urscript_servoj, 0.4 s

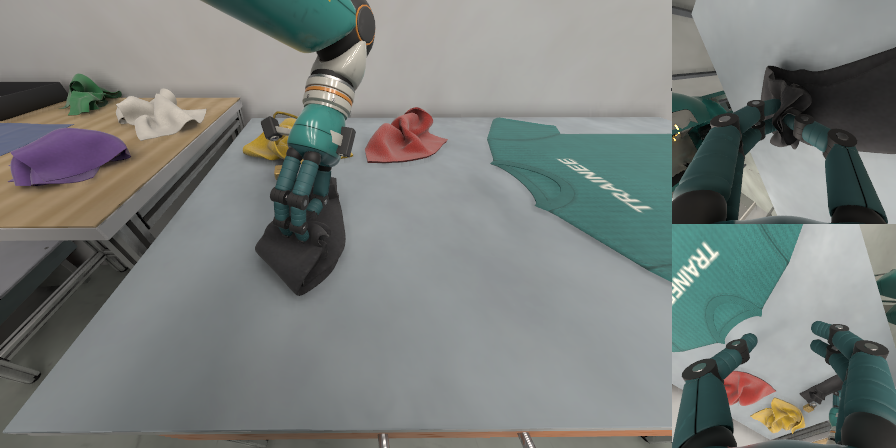R joints 68 86 -54 109 97 -91 -105, 411 -360 359, 0 1 -100, -82 58 1, 60, tips 0 -39 146, 12 38 147, -12 38 147. L joints 92 11 -98 46 -63 100 23, 406 33 198, -52 26 -81, 72 -38 -59, 0, tips 0 7 142, 12 -10 146, -12 -10 146. Torso joints 486. Base. Head -3 43. Camera 191 -4 404, 73 -4 -68, -5 -100 0
servoj([1.1938, 1.5065, -0.9363, 1.8984, 1.7007, -1.5890, -1.8393]) # right
rq_move(134) # right
set_thumb([0.000, -0.039, 0.146]) # right
set_index([0.012, 0.038, 0.147]) # right
set_middle([-0.012, 0.038, 0.147]) # right
servoj([1.5982, 0.1840, -1.7190, 0.8103, -1.0999, 1.7393, 0.4015]) # left
rq_move(255) # left
set_thumb([0.000, 0.007, 0.142]) # left
set_index([0.012, -0.010, 0.146]) # left
set_middle([-0.012, -0.010, 0.146]) # left
set_torso([0.486])
set_base([0.000, 0.000, 0.0000])
set_head([-0.0498, 0.7509])

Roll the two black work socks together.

rq_move(133) # right
servoj([1.5933, 0.1919, -1.7154, 0.8133, -1.1010, 1.7157, 0.4190]) # left
set_thumb([0.000, -0.012, 0.131]) # left
set_index([0.012, 0.009, 0.136]) # left
set_middle([-0.012, 0.007, 0.137]) # left
set_base([0.000, 0.000, 0.0001])
